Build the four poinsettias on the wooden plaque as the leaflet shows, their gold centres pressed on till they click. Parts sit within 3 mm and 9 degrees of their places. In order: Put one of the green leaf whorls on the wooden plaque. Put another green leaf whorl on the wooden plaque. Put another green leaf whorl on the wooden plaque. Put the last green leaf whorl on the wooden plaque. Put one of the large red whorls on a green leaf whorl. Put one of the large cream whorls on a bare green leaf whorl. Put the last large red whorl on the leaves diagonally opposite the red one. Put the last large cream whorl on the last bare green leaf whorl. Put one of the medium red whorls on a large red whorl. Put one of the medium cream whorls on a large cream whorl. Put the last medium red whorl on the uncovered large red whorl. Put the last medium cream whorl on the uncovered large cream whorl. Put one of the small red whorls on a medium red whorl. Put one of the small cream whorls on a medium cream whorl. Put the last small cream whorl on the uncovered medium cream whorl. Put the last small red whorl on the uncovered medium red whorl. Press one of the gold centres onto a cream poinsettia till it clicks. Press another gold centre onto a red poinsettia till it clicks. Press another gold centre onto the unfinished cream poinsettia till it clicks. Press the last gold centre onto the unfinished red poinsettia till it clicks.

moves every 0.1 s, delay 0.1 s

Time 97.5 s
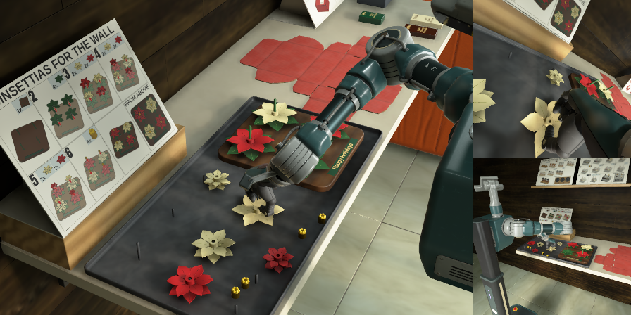C536 R510732519500600500449500586014t517526607i517568607m506543574r490540566l479539559e581653549

R501508499
R501505499
hold
hold
hold
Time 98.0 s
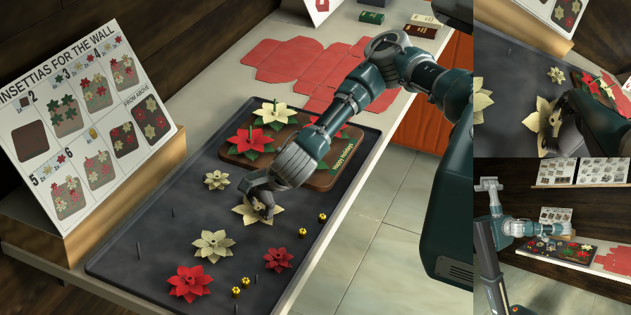C536 R510734519500600500450500587014t517527607i517567607m506543574r490540566l479539559e581654548

Ri500501501
Rt500505500i500496501
hold
Ri500495501
Rt500498500i501495500
Ri501495500
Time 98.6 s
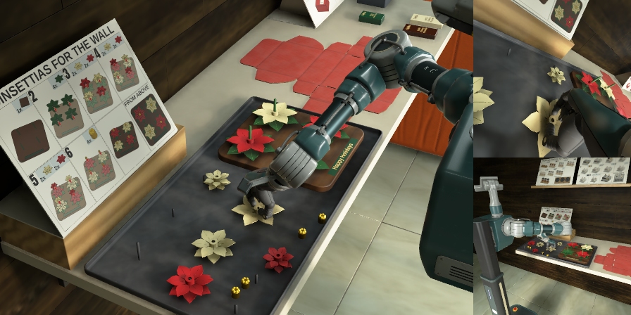C536 R510734519499600500450500587008t517530607i518563608m506543574r490540566l479539559e581654548

Ri501495500
Ri500495500
Ri500499500
Rt500503499i500498498
Rt501507498i501495497m500500497r500500497l500500498
